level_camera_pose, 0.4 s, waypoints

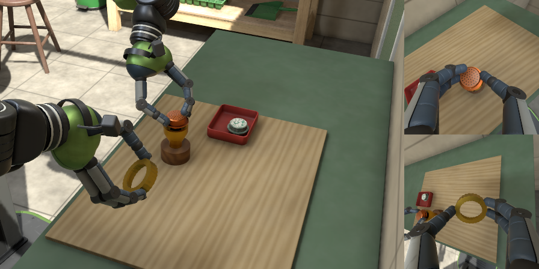R -79 459 528, 65 74 18, -14 35 -93, 49, tips 0 -36 145, 12 30 146, -12 31 146. L -34 508 766, 46 71 -54, -86 20 -48, 27, tips 0 23 145, 12 -16 144, -12 -26 147. Camera 622, 2 59 81, 100 -4 0
R480615382565574518486535407049t500500500i500500500m500500500 L492627442546571446414520452027t500500500i500500500m500500500

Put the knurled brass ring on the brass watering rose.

R480615382565574518486535407035t500517497i500488497m500485497 L491629441546571447414520452013t500492498m500513497
